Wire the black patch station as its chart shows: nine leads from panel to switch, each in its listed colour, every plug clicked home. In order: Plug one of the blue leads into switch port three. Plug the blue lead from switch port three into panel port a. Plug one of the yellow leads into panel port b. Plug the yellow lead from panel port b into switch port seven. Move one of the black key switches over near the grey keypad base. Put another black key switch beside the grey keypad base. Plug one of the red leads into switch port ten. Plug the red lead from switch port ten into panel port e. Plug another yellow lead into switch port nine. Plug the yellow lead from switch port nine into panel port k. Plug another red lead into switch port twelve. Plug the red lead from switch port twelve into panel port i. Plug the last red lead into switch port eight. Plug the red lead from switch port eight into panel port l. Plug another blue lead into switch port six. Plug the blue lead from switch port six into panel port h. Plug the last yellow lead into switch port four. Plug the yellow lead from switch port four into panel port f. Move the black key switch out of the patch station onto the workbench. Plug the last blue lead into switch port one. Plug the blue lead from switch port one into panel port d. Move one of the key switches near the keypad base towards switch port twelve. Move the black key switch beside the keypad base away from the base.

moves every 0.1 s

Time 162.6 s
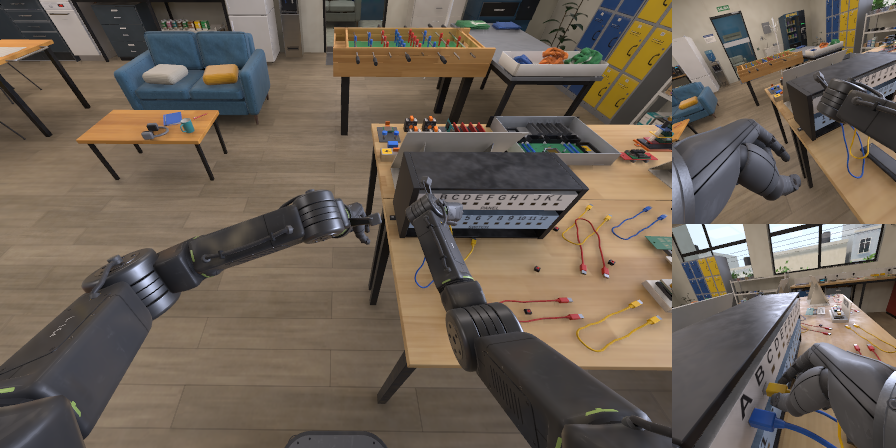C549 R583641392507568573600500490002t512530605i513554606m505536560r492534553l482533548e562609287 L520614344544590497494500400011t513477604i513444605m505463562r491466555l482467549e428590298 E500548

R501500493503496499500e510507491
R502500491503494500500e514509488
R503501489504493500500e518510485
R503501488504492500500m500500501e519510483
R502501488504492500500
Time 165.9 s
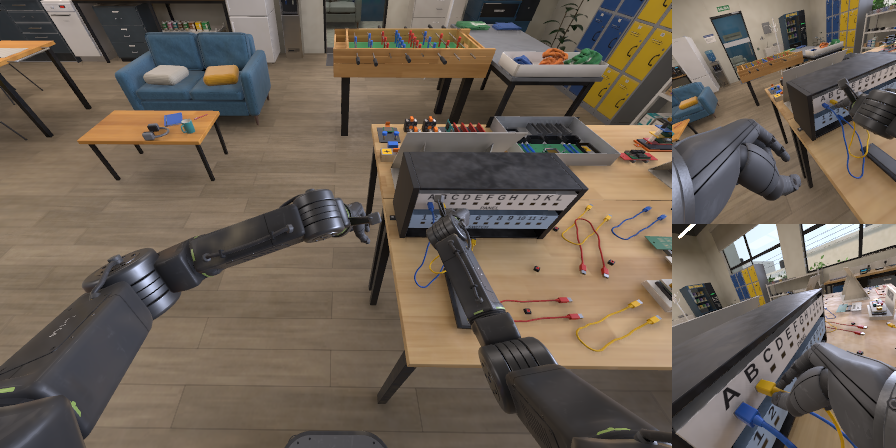C549 R585642390486558581599500517000t512532604i514547604m505538553r492536547l482535543e574616275 L520614345544590497494500400011t513477604i513444605m505463562r491466555l482467549e428590299 E500548

Rt501498499i500503500m500497504r500499505l500499503
Rt501491500i499508501m500499508l501497505
Rt501490501i499508501r500499506l501498505
Rt500492501i499507501
Rt500497500i500503500m500500502
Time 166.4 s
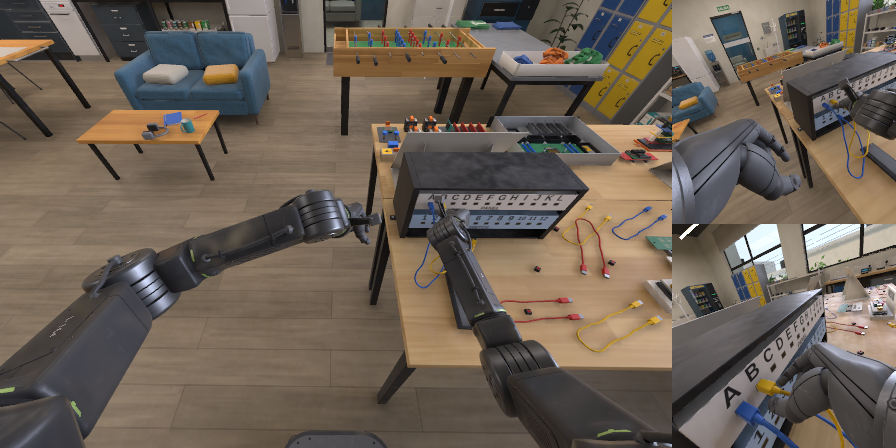C549 R584641389486557581598500517010t513523605i513556605m505537561r492534554l482532549e574616274 L520614344544590497494500400011t513477604i513444605m505463562r491466555l482467549e428590298 E500548

Rr500500501l500500501
R500499498
R500497496i500499500
R501495493
R502492488
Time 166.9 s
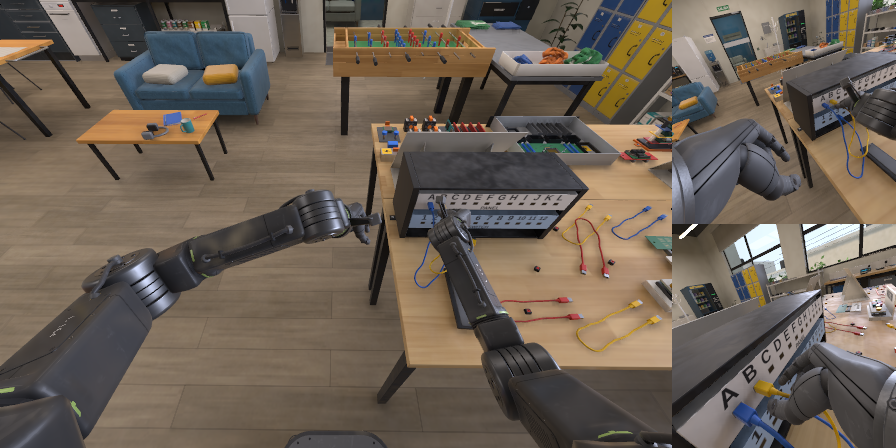C549 R585640387486557581599500517011t513523604i513556605m506536562r492534555l482532550e575616273 L520614344544590497494500400011t513477604i513444605m505463562r491466555l482467549e428590298 E500548

R502489484e510503488
R503484478e514504484
R504480473
R505476468
R504475464t500496500i500504500
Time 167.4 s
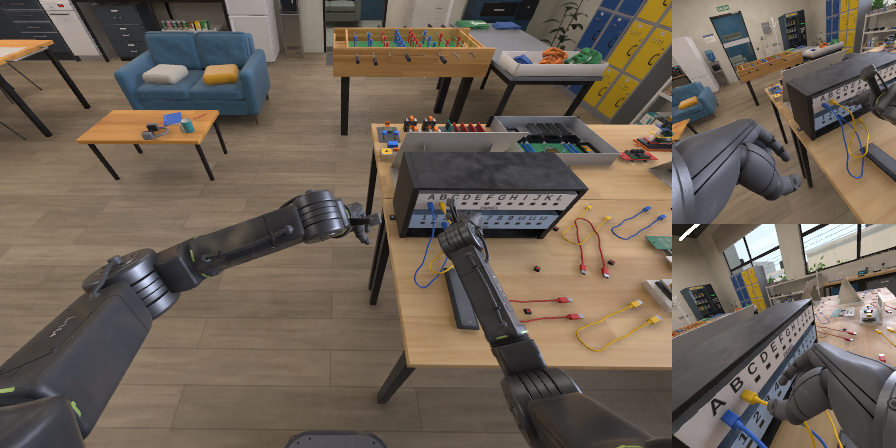C549 R586633377486557581599501517011t513523604i513556605m506536562r492534555l482532550e581619264 L520614344544590497494500400011t513477604i513444605m505463562r491466555l482467549e428590298 E500548

R492482463
R479490463
R470497466e493510477
R468499468
R471500472
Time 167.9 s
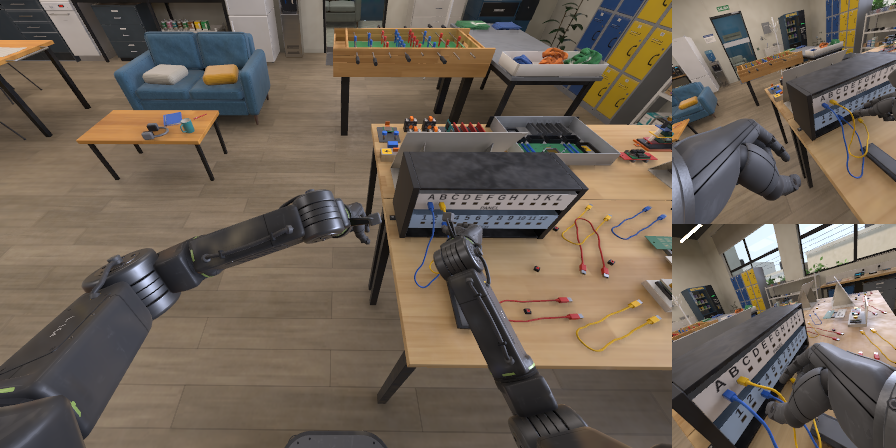C549 R577630362486557581599500517016t513519604i513560605m506536562r492534555l482532550e581623253 L520614344544590497494500400011t513477604i513444605m505463562r491466555l482467549e428590298 E500548

R476500477
R485500485
hold
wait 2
R499499499
hold
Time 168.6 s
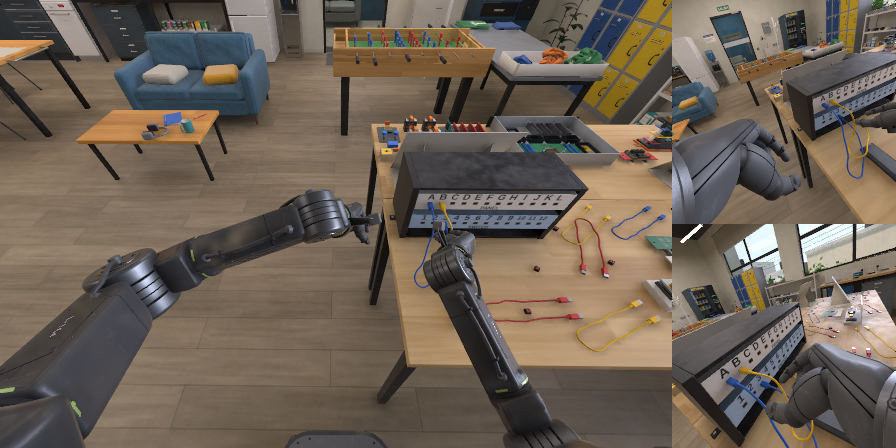C549 R572630357486557581599500517017t513519604i513560605m506536562r492534555l482532550e578625248 L520614344544590497494500400011t513477604i513444605m505463562r491466555l482467549e428590298 E500548

B503500505
B510499518
B520499536
B528500551
B533500559
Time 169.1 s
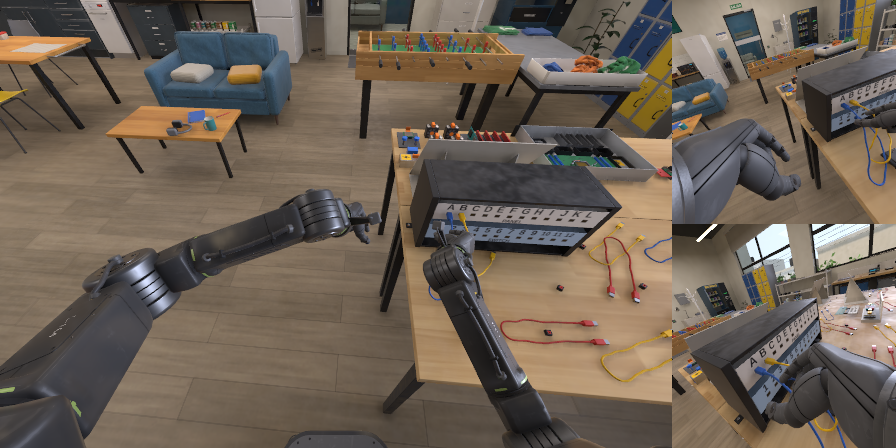C548 R572629358485557581598501517017t513519604i513560605m506536562r492534555l482532550e577625251 L520613345544590498494500400011t513477604i513444605m505463562r491466555l482467549e427590300 E500548

B534499559
B529499552
B521500538
B511500519
hold
